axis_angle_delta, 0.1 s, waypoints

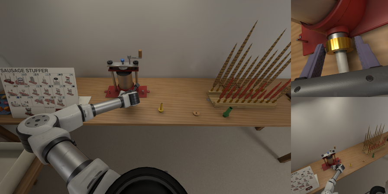R 830 146 40, 71 33 -62, 1 -89 -46, 52. Base. Camera 251 1 610, 71 1 -70, 1 -100 0

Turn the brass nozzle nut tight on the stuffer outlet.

position: 0.0 0.3 -0.1; rotation: -1.00 0.01 -0.02 32.6
base: 0.0 0.0 0.0
